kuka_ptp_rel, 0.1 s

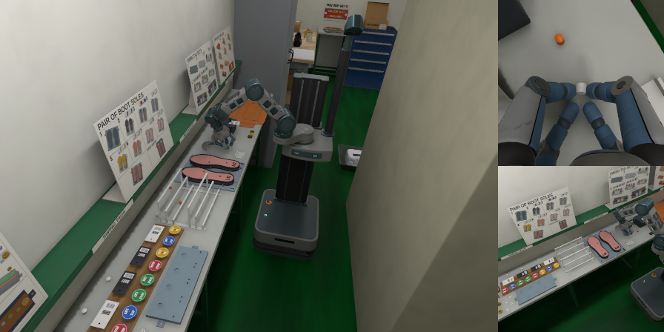R joints 42 28 38 98 37 61 -114, 180 -444 873, -39 23 -89, 90 30 -32, 19, tips 0 -21 157, 21 0 157, 0 17 155, -17 0 155. Torso joints 577. Base. Camera 1790 -31 1855, -82 -14 -56, -20 98 5

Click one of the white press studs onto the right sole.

PTP_REL {A1 0.19, A2 -0.90, A3 0.65, A4 -1.30, A5 0.50, A6 0.81, A7 0.01}
GRIP(21.6)
SET_thumb({thumb_x 0.0, thumb_y -3.3, thumb_z 0.2})
SET_index({index_x 3.0, index_y 0.0, index_z 0.0})
SET_middle({middle_x 0.0, middle_y 2.4, middle_z 0.6})
SET_ring({ring_x -2.0, ring_y 0.0, ring_z 0.0})
